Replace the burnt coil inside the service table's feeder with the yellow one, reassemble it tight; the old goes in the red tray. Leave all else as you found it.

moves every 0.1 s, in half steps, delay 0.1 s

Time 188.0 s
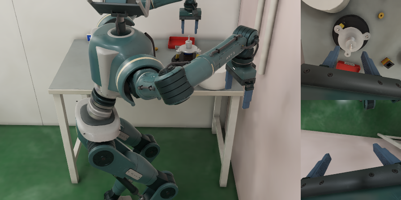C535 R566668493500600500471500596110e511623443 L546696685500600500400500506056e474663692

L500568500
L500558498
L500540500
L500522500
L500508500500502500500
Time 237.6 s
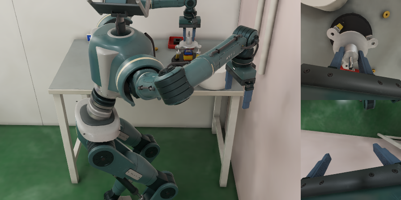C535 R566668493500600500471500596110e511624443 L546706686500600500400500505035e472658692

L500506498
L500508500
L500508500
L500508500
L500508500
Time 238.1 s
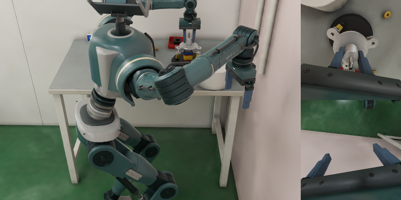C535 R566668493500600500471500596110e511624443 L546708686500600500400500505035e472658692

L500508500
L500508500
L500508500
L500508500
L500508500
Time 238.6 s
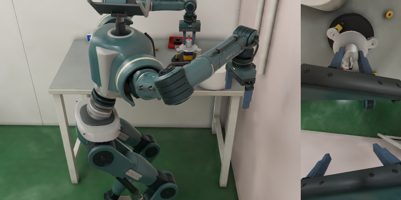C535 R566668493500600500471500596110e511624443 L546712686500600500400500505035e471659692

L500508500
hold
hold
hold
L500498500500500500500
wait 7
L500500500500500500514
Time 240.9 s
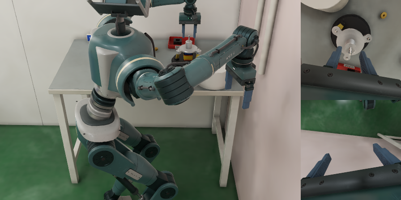C535 R566668493500600500471500596110e511624443 L546699684500600500400500505042e472657692

L459486433498494500500
L453522424498494500500
L456554427500494500500
L461568432500494500500e476514505
L461574436498494500500e482514503
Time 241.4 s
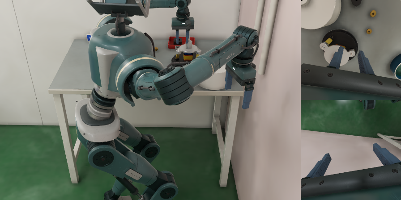C535 R566668493500600500471500596110e511624443 L535702666501600501400501500038e466658693

L462574438498494500500e492514500
L464574438498494500500
L464572438498492500500
L462572440498492500500
L465568444
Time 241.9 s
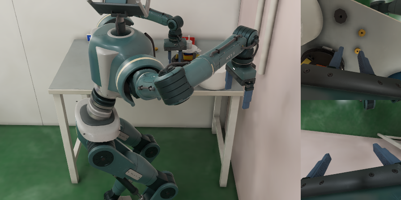C535 R566668493500600500471500596110e511624443 L524723649500600500400500493038e464662694

L473552454500496500500
L481536467
L491518483
L497504496498500500500
hold
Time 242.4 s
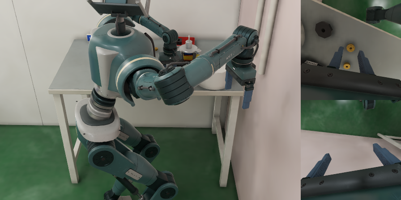C535 R566668493500600500471500596110e511624443 L519734640500600501400500490038e467667693

hold
hold
L500502500
L500518500
L500534500
L500538500
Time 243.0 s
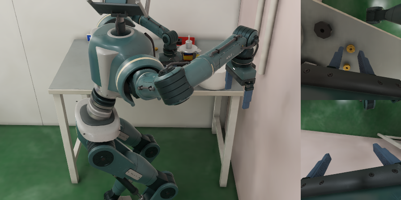C535 R566668493500600500471500596110e511624443 L519736640500600500400500490038e467667693

L500534500
L500522500
hold
hold
L500498500500500500476
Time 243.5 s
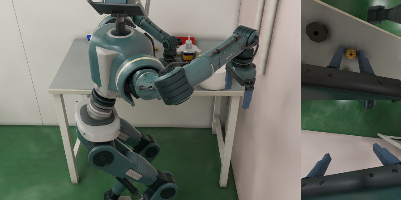C535 R566668493500600500471500596110e511624443 L519743640500600500401500490038e468670693

hold
hold
hold
hold
hold
L500476500
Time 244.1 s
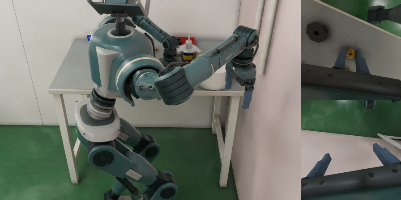C535 R566668493500600500471500596110e511624443 L519742640500600500401500490023e468670693

L505452505500496500500e494478503
L520438519500486500500e494474503
L537436536500476500500e500476500
L550432547502470500500e506478499
L557428552502466500500e512476500
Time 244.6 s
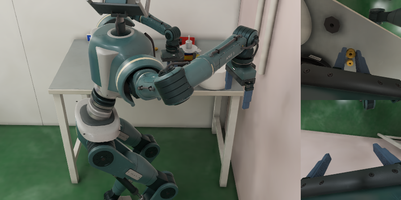C535 R566668493500600500471500596110e511624443 L523730644500600500402500480023e467665693

L562430555500464500500
L564438559500464500500
L571456564502462500500
L576476569502464500500
L579486572502464500500
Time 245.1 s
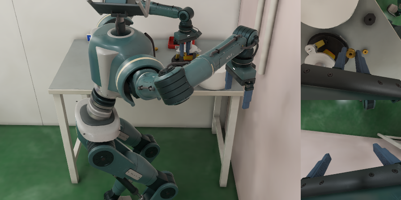C535 R566668493500600500471500596110e511624443 L541712660500600500415500448023e473660692

L577490571502466500500e550490484
L562498557502472500500
L542504539502480500500
L520506521502490500500
hold
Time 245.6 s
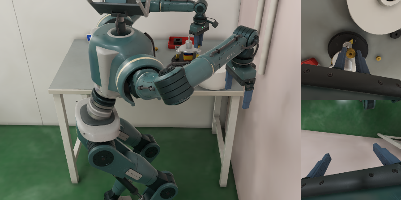C535 R566668493500600500471500596110e511623443 L559710676499600500433499426023e485659688

L500502502500500498500
L500502500
L500500500500500500500
hold
L502504500500498500500
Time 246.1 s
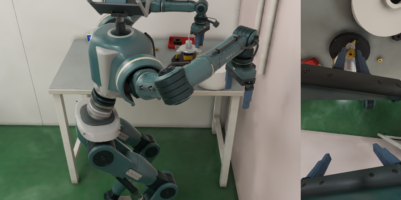C535 R566668493500600500471500596110e511623443 L559711677500600500434500425023e485659688

L502508500500496500500
L500510500
L500510500
L500510500
L500510500
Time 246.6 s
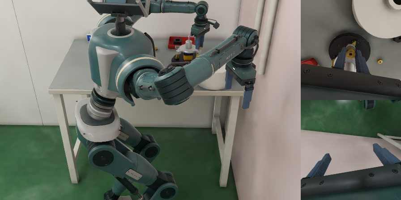C535 R566668493500600500471500596110e511623443 L560713677500600500435500424023e485660688

L500510500
L500510500
hold
hold
L500504500500544500500
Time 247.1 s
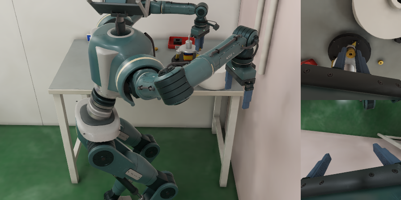C535 R566668492500600500471500596110e511623443 L559714677500600500435500424023e485660688

L500504500500588500500
L500504500500604500500e502496498
L502504500500606500500
L502504500500606500500
L502504500500606500500
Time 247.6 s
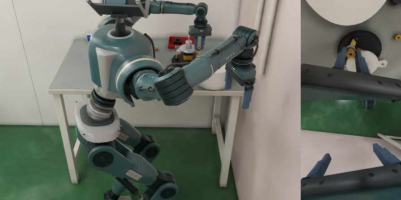C535 R565668492500600500471500596110e511624443 L559715677500600500400500496023e485660688

L502504500500608502500
L502504500500606502500e504500499
L504504499500606500500
L504504499500606500500
Re500500502 L504504499500606500500e504498499
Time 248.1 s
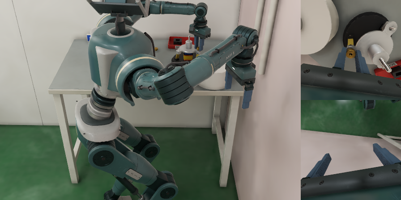C535 R565668493500600500471500596110e511623443 L559715677500600500442500582023e485661688

L504504499500606500500
L506504499500608500500
L506504497500606500500
L506504497500606500500e504498499
L506504497500608500500
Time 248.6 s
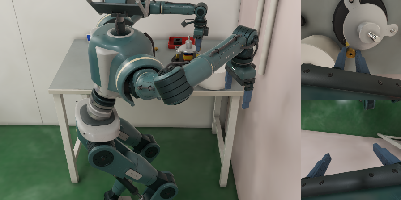C535 R565668493500600500471500596110e511623443 L559715677500600500537500593023e485661688

L506504497500608500500
L506504497498606500500
Re500500502 L503504495498606500500e504498499
L503504495500606500500
L503504495498608500500
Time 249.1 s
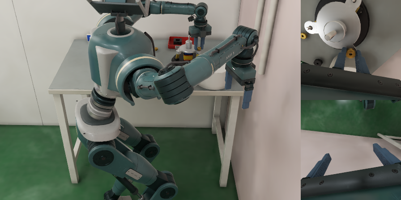C535 R566668493500600500471500596110e511623443 L559715677500600500598500519023e485661688

L503504495498608500500
L503504495498606500500
Re500500502 L501504496498606502500e504496499
L501504496500606502500
L501504496500600500500
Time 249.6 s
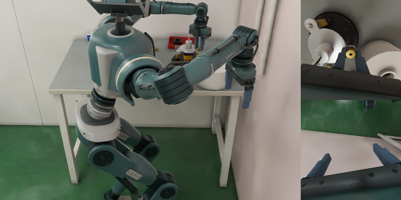C535 R566668493500600500471500596110e511623443 L559715677500600500569500427023e485661688

L501504496500564500500
hold
hold
hold
L500500500500500500500
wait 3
L500502498500478500512
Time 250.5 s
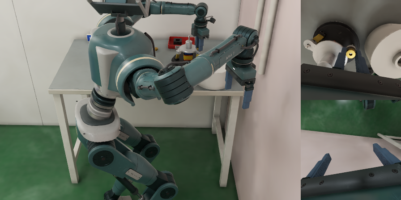C535 R566668492500600500471500596110e511623443 L560715677500600500537500407023e485661688

L502504498500452500500
L502504498500424500500
L500500500500402500500
L498500500500392500500e500496502
L498500500500390500500
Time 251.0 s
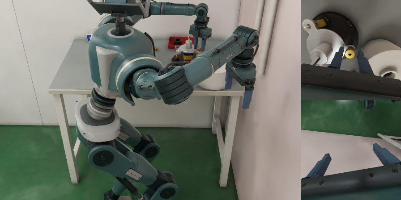C535 R566668493500600500471500596110e511623443 L560715677500600500580500440035e485662688

L500498500500392500500
L500500500500392500500
L500500500500390500500e500496502
L500500500500390500500
L500500500500392500500
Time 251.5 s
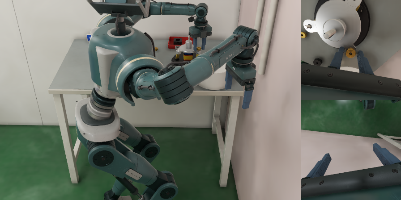C535 R566668493500600500471500596110e511623443 L559715677500600500592500539035e485662688

L500500500500390500500
L500500502502392500500e498496502
L498500500502392500500
L500500500500392498500
L500500500500390498500
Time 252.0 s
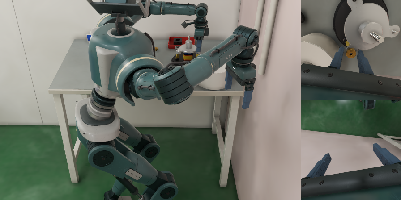C535 R566668493500600500471500596110e511623443 L559715677500600500513500599035e485662688

L500500500500390500500e500496502
L500500500500392500500
L500500500500392500500
L500500500500390500500
L500500502500392498500e500496502
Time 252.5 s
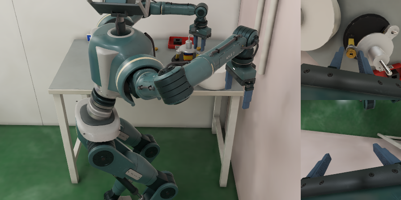C535 R566668492500600500471500596110e511623443 L559715677500600500421500561035e485662688

L500500500500392498500
L500498500500390500500
L500500500500402500478
L500500500500460500500
L498500500500526500500e498494502
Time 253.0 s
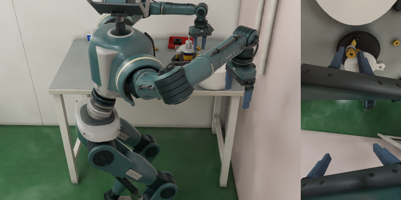C535 R566668493500600500471500596110e511623443 L560715677500600500406500466034e485662688

L500500500500572500500
L500500502500598500500
L500500502500608500500
L500500502500610500500e500496502
L500500502500610500500
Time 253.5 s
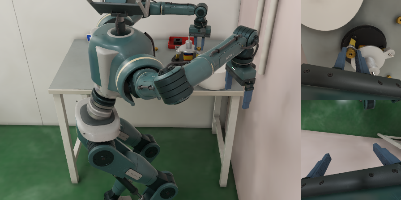C535 R566668492500600500471500596110e511623443 L559715677500600500405500530023e485662688

L502500502500610500500
L502500502500610500500
L502500502500610500500e502496502
L502500500500608500500
L502500500500610500500
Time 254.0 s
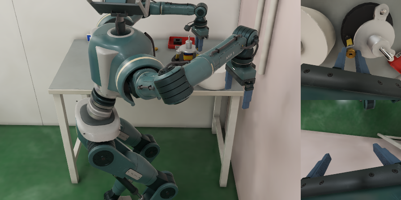C535 R566668493500600500471500596110e511623443 L559715677500600500478500598023e485662688

L502500500500610500500
L502500500500608500500
L502502500500610500500e504496499
L502502500500610502500
L502502500500610502500
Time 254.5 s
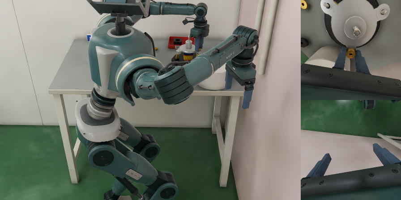C535 R566668493500600500471500596110e511623443 L559715677500600500573500568023e485662689

L502502500500610500500
Re500500502 L502502498500608500500e500496500
L500502498500610500500
L500502498500610502500
L500502498500610502500
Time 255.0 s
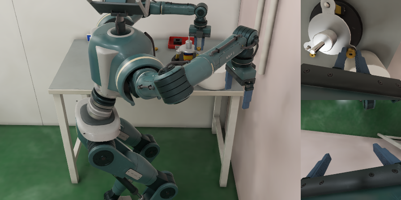C535 R566668493500600500471500596110e511623443 L559715677500600500596500471023e485661688

L500502498500610502500
L500502500500602502500e502496500
L500502500500562502500
L500502500500522502500
hold
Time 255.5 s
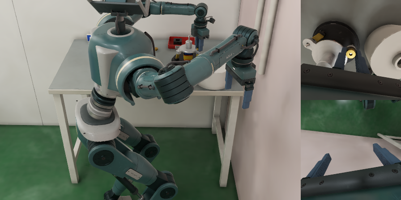C535 R566668492500600500471500596110e511623443 L559715677500600500538500407023e485661688

hold
L500502500500476500512
L500502500500448500500
L500500500500422500500
L500498500500402500500
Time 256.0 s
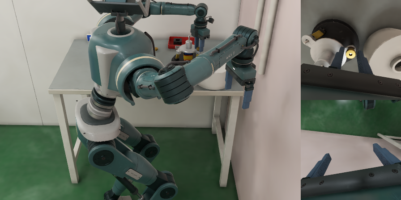C535 R566668493500600500471500596110e511623443 L559716677500600500553500415035e485662688

Re500500502 L500498500500394500500e500494500
L500500500500392500500
L500498500500390500500
L500500502500390500500
L500500502500390500500e498496502
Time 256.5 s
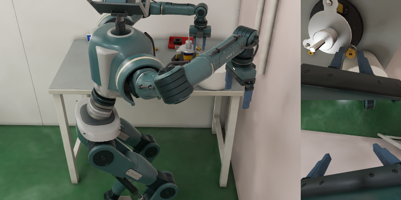C535 R566668493500600500471500596110e511623443 L559715677500600500600500498035e485662688

L500500500500390500500
L500498500500392500500
L500500500500392500500
L500500500500390500500e500496502
L500500500500390500500
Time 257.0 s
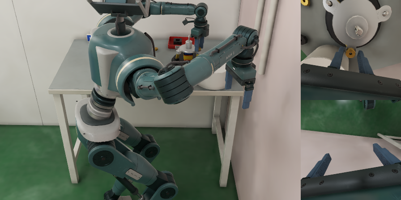C535 R566668493500600500471500596110e511623443 L559715677500600500552500585035e485662688

L500500500500390500500
L500500500500390500500
L500500500502392500500e500496502
L500500500502390500500
L500500500500390498500
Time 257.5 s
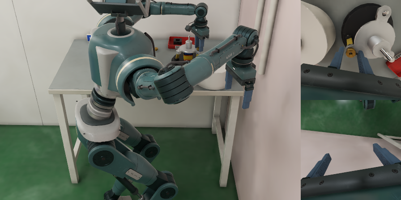C535 R566668493500600500471500596110e511623443 L559715677500600500453500588035e485662688

L500500500500390498500
L500500502500390500500e502496500
L500500500500390500500
L500500500500390500500
L498500500500402500478
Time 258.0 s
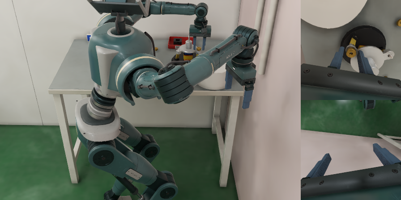C535 R566668493500600500471500596110e511623443 L559715677500600501400500503035e485661688

L500500500500460500500
L500500500500528500500e498494502
L502500500500574498500
L502500500500598500500
L500500500500606500500
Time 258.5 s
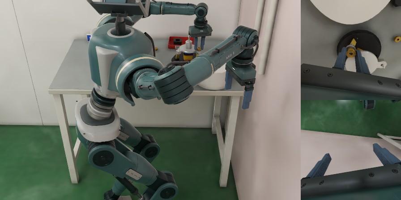C535 R566668492500600500471500596110e511623443 L559715677500600500401500490023e485662688

L500500500500608500500e498496502
L500500500500610500500
L500500500498610500500
L500500500498610502500
L500500500500610502500e500496502
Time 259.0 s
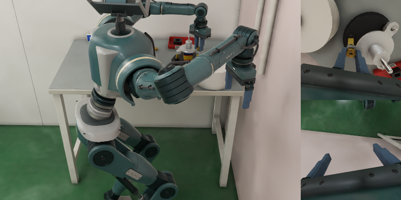C535 R566668492500600500471500596110e511623443 L559715677500600500440500580023e485662688

L498500502500610500500
L498500502500608500500
L498500502500608500500
L498500502500610500500e500496502
L498500502500610500500
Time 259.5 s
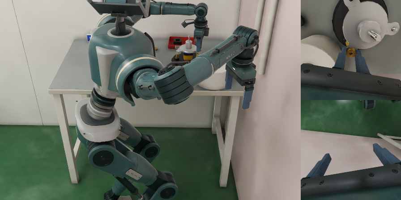C535 R566668492500600500471500596110e511623443 L559715677500600500539500592023e485662688

L498500502500610502500
L499500504500610502500
L501500504500608500500
L501500504500608500500e500496500
L501500504500608500500
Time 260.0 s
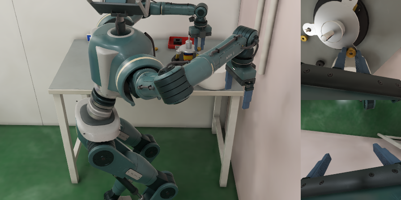C535 R566668492500600500471500596110e511623443 L559715677500600499599500512023e485662688

L501500504500608500500
L501500504502608500500
Re500500502 L501500504502608500500e502496500
L503500504500602500500
L503500504500564500500
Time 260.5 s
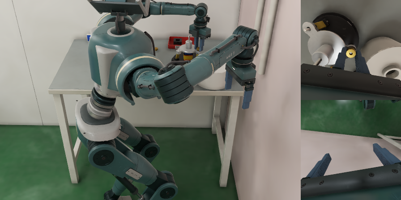C535 R566668493500600500471500596110e511622443 L559715677500600499561500421023e485662688

hold
L503500504502502500500
hold
L500500500500500500500
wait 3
L502500502502476500512
